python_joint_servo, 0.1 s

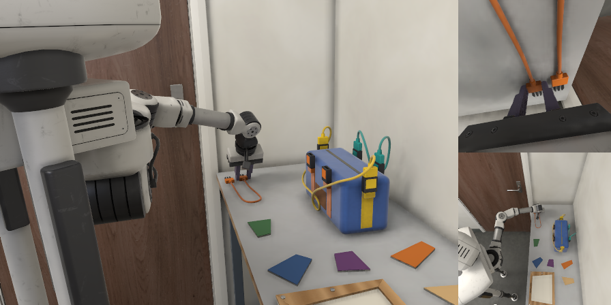R joints -60 102 112 75 100 65 99, 845 355 18, 23 40 -89, -87 49 0, 29. Torso joints 519. Base. Camera 1 -567 467, 62 73 -28, 75 -66 -6
arm.servo_j([-1.044, 1.788, 1.962, 1.303, 1.740, 1.138, 1.730])
arm.gripper.move(0.029)
torso.move(0.519)
base.move(0.000, 0.000, 0.000)

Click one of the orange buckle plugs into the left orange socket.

arm.servo_j([-1.060, 1.819, 1.936, 1.342, 1.719, 1.153, 1.698])
arm.gripper.move(0.000)
